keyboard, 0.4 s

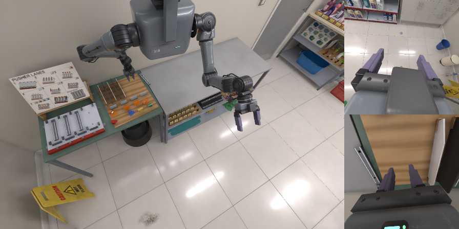R -346 1113 1023, 0 100 0, -81 0 -59, 39. L 408 668 330, 26 62 -74, -94 0 -34, 94. Base. Camera 2075, 4 87 50, 100 -4 0

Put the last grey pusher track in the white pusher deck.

R> d65 f13 w66 q1
